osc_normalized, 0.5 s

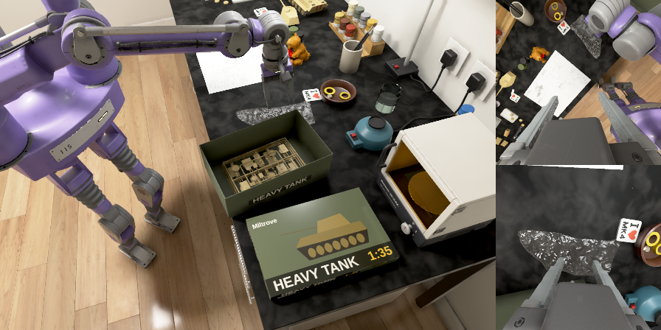R 528 353 824, 8 6 -100, 77 63 10, 56. L 327 427 1160, 0 0 -100, 0 -100 0, 80. Camera 834 -322 1501, -33 50 -80, 87 48 -5

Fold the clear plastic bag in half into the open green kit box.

[-0.018, -0.008, -0.265, -0.002, -0.014, -0.074, -0.40, 0.000, 0.000, 0.000, 0.000, 0.000, 0.000, -1.00]
